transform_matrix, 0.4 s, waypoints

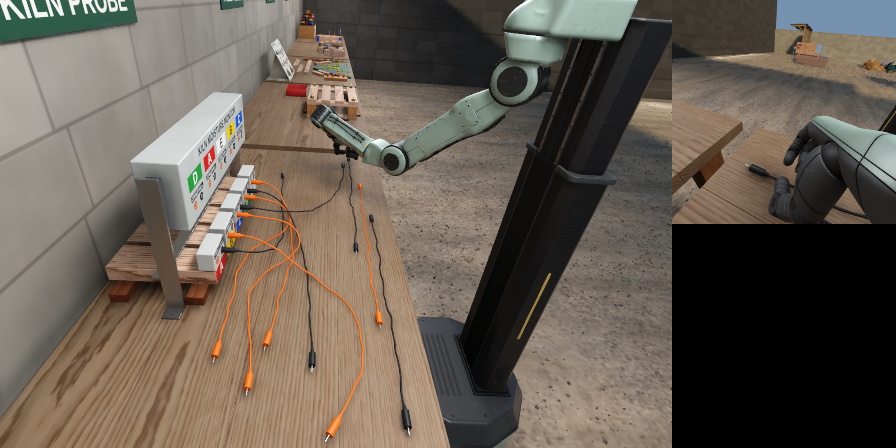R 452 -531 48, 4 -48 -88, -100 -7 -1, 10, tips 22 36 128, 23 77 131, 8 52 90, -13 49 80. Base. Camera 535 939 622, -3 -85 -53, -100 0 6
matrix: 0.060 -0.997 0.044 0.452 -0.876 -0.074 -0.477 -0.531 0.479 -0.009 -0.878 0.048; gripper: 0.010; thumb: 0.022 0.036 0.128; index: 0.023 0.077 0.131; middle: 0.008 0.052 0.090; ring: -0.013 0.049 0.080
base: 0.000 0.000 0.000

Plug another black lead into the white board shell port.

matrix: 0.026 -1.000 0.015 0.442 -0.873 -0.030 -0.486 -0.545 0.487 0.000 -0.874 0.046; index: 0.023 0.076 0.130; middle: 0.007 0.052 0.090; ring: -0.013 0.048 0.079
